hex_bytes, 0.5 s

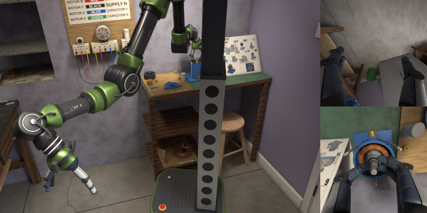R 247 659 1883, 0 100 0, -97 0 -25, 17, tips 0 -17 144, 12 17 146, -12 17 146. L -305 598 579, 0 100 0, 98 0 -19, 126, tips 0 75 145, 12 -74 147, -12 -74 147. Base. Camera 806, -2 49 87, 100 5 0

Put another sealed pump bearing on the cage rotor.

800800800800800800AE58006FA8398008CD8248008C8824800800800800800800000800800800800800800800800800800800800
